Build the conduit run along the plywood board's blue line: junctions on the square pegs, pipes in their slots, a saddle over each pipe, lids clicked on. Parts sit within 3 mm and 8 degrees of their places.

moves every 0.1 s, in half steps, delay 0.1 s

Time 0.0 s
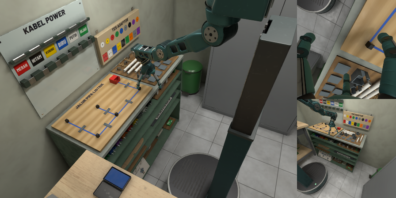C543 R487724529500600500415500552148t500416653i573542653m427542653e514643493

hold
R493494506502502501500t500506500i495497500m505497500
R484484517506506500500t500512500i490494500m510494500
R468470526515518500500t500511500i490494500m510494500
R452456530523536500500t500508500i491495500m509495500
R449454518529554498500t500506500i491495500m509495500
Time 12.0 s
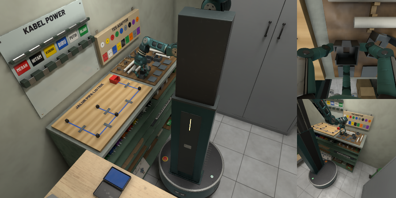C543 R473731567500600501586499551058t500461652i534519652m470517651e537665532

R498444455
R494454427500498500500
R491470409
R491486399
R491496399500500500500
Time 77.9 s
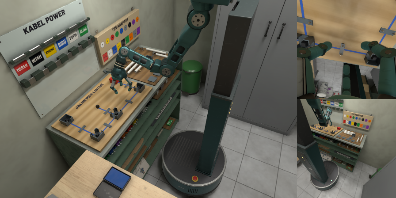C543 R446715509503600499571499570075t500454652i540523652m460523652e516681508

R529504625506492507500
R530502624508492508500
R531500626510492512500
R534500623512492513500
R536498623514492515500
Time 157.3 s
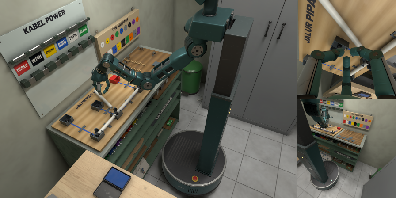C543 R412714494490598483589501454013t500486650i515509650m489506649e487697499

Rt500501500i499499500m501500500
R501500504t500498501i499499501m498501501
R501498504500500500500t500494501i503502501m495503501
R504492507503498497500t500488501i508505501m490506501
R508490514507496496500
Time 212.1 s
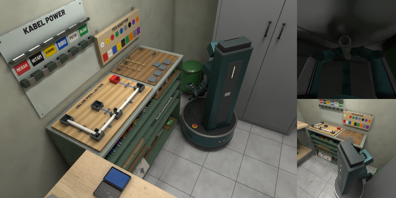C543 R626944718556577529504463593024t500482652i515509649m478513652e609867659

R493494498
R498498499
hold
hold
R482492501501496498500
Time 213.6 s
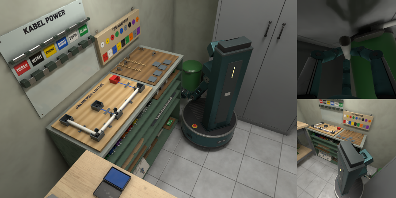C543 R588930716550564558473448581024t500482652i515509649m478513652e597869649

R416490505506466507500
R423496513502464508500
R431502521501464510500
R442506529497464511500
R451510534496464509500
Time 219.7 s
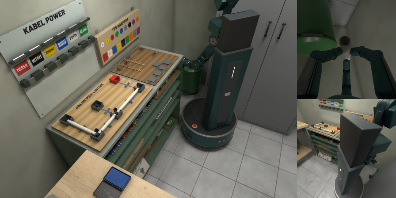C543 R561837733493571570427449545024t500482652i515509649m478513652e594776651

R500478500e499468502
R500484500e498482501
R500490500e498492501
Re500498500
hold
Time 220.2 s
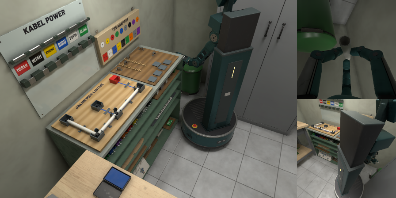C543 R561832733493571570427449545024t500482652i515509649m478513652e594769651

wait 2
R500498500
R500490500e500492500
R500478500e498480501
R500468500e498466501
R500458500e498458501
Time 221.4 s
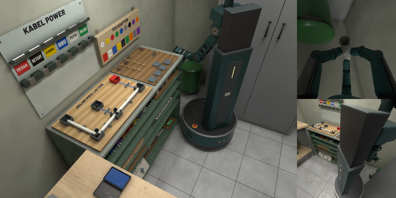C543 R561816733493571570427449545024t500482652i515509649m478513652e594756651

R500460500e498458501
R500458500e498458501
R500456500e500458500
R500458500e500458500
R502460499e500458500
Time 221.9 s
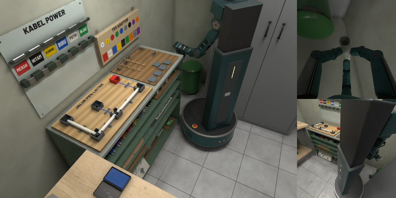C543 R561805733493571570427449545024t500482652i515509649m478513652e594745651

R500458500e498456501
R500456500e498456501
R500454500e498456501
R500456500e500456500
R500458500e498456501
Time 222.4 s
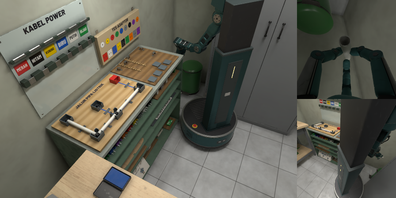C543 R561793733493571570427449545024t500482652i515509649m478513652e594733651

R500458500e498456501
R500460500e498456501
R500466500e499456502
R500476500e499466502
Re498482501
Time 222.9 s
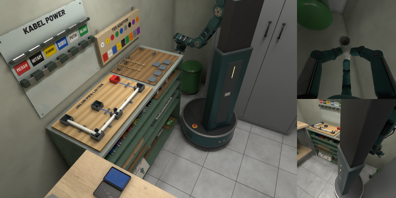C543 R561783733493571570427449545024t500482652i515509649m478513652e594721651

hold
hold
hold
hold
R492494492500494500500
R479488485501486502500
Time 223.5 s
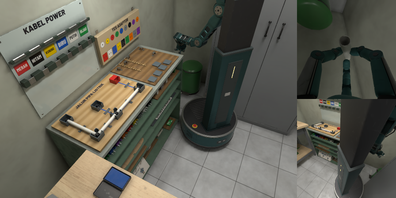C543 R561782733493571570426449545024t500482652i515509649m478513652e594719651

R466480482502478506500
R453472482502472508500
R447464480503468510500
R445456480505464511500
R444452478508464512500
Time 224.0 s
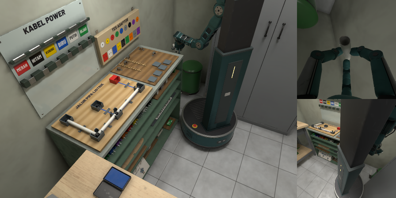C543 R549775728472569567421444526024t500482652i515509649m478513652e596721646

R446450478510464512500
R447448475509464510500
R449446475511464509500
R453444472513466509500
R454442469513466509500
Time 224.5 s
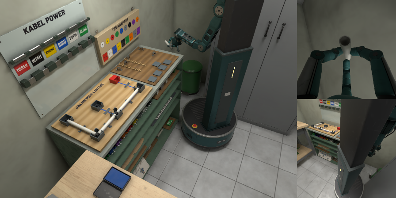C543 R534761721445560559424436494024t500482652i515509649m478513652e599724641

R455442467513466509500
R459442464514466506500
R460442461516466506500
R462442461516466506500
R463442458518466505500
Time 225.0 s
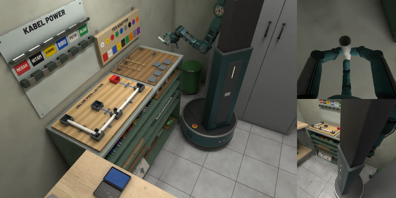C543 R522746711425549545434434463024t500482652i515509649m478513652e601725637

R465440456518466505500
R469442455518466503500
R470444452519468503500
R471446450519468503500
R471448448519468503500
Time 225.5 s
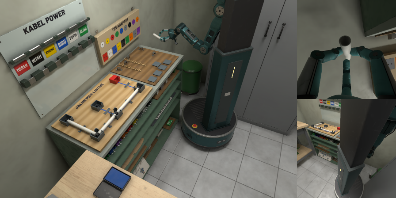C543 R513730698413540528452441435024t500482652i515509649m478513652e602726635

R473450447521468502500
R475452447523468502500
R474454445521468500500
R474454443521470500500
R473458441521470500500
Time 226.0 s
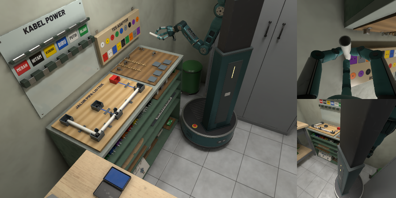C543 R506717683407536508475456414024t500482652i515509649m478513652e601726633

R473464439523468500500
R470468438522468498500
R468470436520468498500
R464474431520468497500
R461480428519468495500
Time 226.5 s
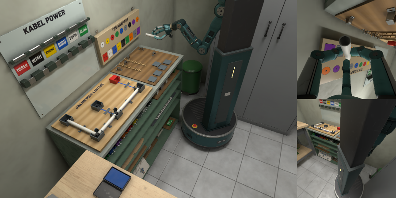C543 R498708666408537489501475403024t500482652i515509649m478513652e597725633

R456488425517468493500
R453496422516468491500
R448500417513468488500
R447506415510470485500
R449514414508472483500
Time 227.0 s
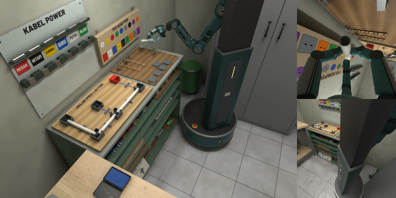C543 R487706646416547471526487404024t500482652i515509649m478513652e587722631

R451518414505474482500
R453520413503476481500
R457522412502478477500
R462524409501480475500
R468524407499482475500
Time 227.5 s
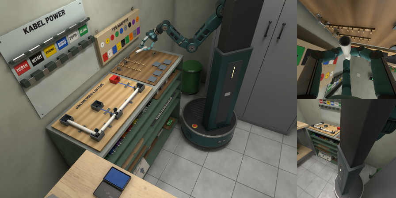C543 R474712620437564455547484413024t500482652i515509649m478513652e572714627

R475526409499484473500
R480524414501486473500
R488518427500488477500
R495512443500492484500
R500506469501496489500
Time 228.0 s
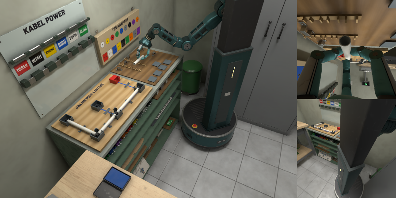C543 R469719598460575448553473420024t500482652i515509649m478513652e559704618

hold
hold
hold
hold
hold
R501510502
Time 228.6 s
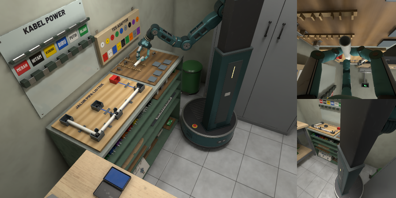C543 R469719595463577448553472420024t500482652i515509649m478513652e557702616

R501522504
R502534506
R501540504
R501536502
R502528499
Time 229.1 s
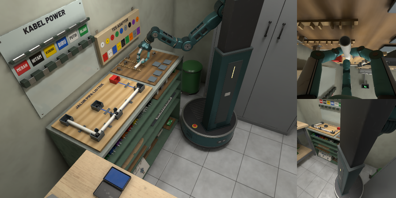C543 R469726596463577448553471420024t500482652i515509649m478513652e560705617

R502514499
hold
hold
R500502500
R500506500
R502510499501502502500
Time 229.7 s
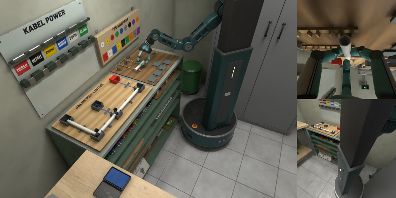C543 R470729596463577448553472420024t500482652i515509649m478513652e561706617

R502512499
R500512500
R500512500
R500510500
hold
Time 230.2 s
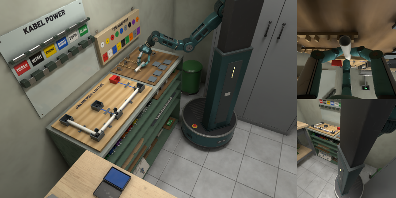C543 R470733596461577449552472419024t500482652i515509649m478513652e563707617

hold
Rt500499500i492496496
Rt500499500i497498499
Ri501500500
R498496501i502501500m499501500
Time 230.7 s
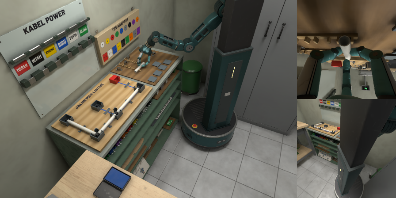C543 R470733596461577449552472419025t500480653i515508649m478513652e563707616

R498480501t500500499i502501500m498501500
R499464504t500499499i502501500m497502500
R503450524t500497500i502501500
R506448550502502499500t500496500i502501500m499500500
R507458577506510500500t500495500i503502502m501499500
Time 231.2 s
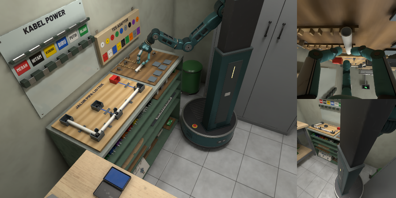C543 R470726598461577449552472419030t500479652i518510649m475514652e561706617

R510472595509516504500m502499500
R514482604509518504500i503502502m502499500
R519486605507518502500
R521488604507518502500i502501501
R523490604509518502500
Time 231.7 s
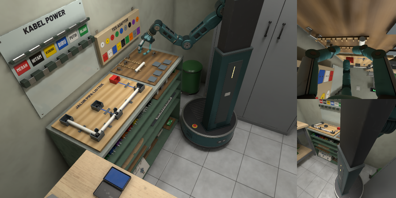C543 R473719622454579459542479412035t500474652i522512652m477513652e561706626

R528492602508518500500
R532492601508518500500
R536496600508518500500
R540498599508520500500
R545500595506520498500
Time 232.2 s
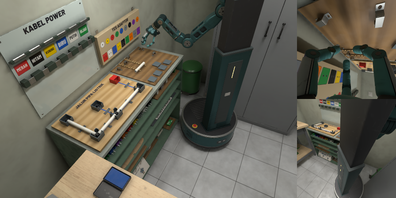C543 R480717650447581473526486405036t500474652i522513652m477513652e565708636

R549504592506520498500
R550506592508520498500
R552510591508522498500
R556514588508522498500
R558518588507522496500
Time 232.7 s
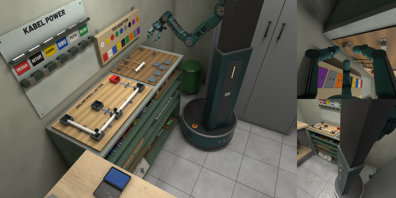C543 R493718676445583489508491401036t500474652i522513652m477513652e572711643

R559524583507524494500
R560530583505524495500
R561536578505524495500
R560544575505524495500
R559552569507524494500
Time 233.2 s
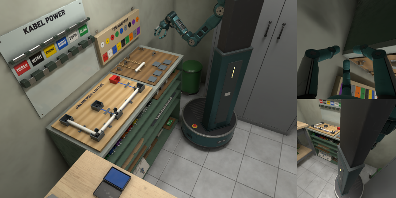C543 R509725699448585504486496401036t500474652i522513652m477513652e580714648

R559560564504522493500
R555568557504520491500
R551578550502520491500
R547586541502518491500
R542590532502514491500
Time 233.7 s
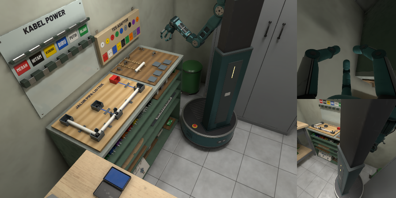C543 R524742716455588517467501406036t500474652i522513652m477513652e589718649

R537596523500512492500
R535598515498512492500
R534600509496510493500
R535600507493510491500
R539588512490514493500
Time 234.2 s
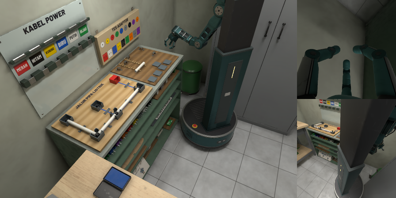C543 R534768722464591519457502410036t500474652i522513652m477513652e593720648

R541566522488518495500
R537534529491520496500
R527506530495516497500
R516494519497510497500
hold
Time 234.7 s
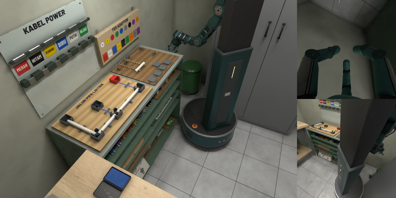C543 R544782727471594516444497417036t500474652i522513652m477513652e593718653

R500498500500500500500
hold
Rt500492500i496498501m501499500
Rt500487503
Rt500487502i496498501
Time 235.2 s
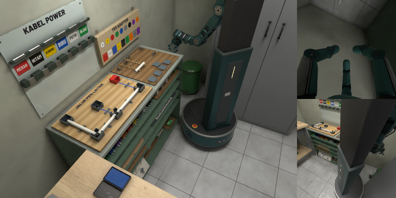C543 R545782728472594516443497418037t500469652i521512653m478513652e592718654

Rt500487501i496498500
Rt500487501i496498501
Rt500487500i496498500
Rt500487500i496498500
Rt500488499i496498500
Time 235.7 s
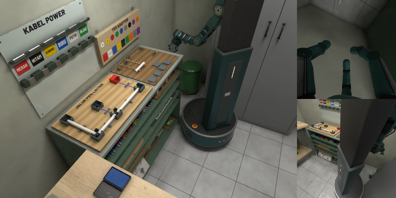C543 R545782728472594516443497418047t500448655i515509654m478513652e592718654

Rt500491500i496498500
Rt500494500i495497499
Rt500496500i494497498
Rt500496500i496498499
Rt500496500
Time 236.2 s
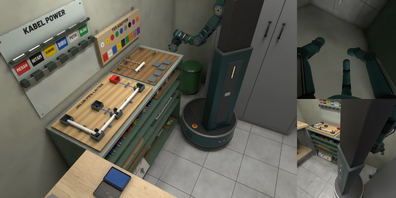C543 R545782728472594516443497418050t500435654i509505653m478513652e592718654

Rt500496500 B500500500
Rt500497500 B505500500
Rt500497500 B511500500
Rt500497500 B512500496
Rt500497500
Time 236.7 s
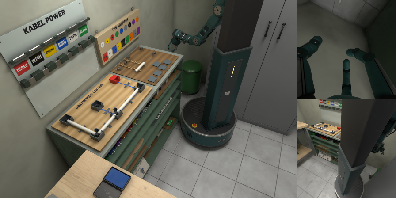C543 R542781730471594516444497417053t500430655i508504653m478513652e591718655

Rt500497500
Rt500497500
Rt500497500
Rt500496500
R499504502t500496500
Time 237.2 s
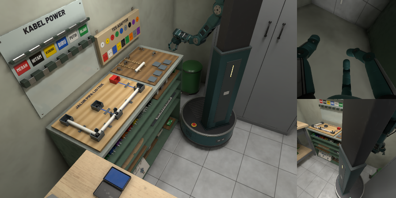C543 R544781732472594517443497418056t500424654i508504653m478513652e591718657

Rt500496499
Rt500495499
Rt500495499
Rt500496499
Rt500495498
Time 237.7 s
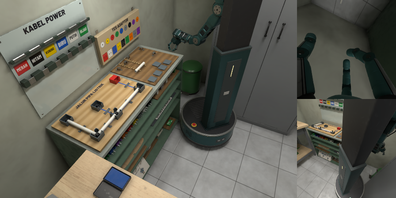C543 R544782732472594516443497418062t500417653i508504653m478513652e591718657

R500504500t500495498
R500508500e500508500
R500514500t500498499e500516500
R500520500t500498500e500524500
R500526500t500498500e500528500
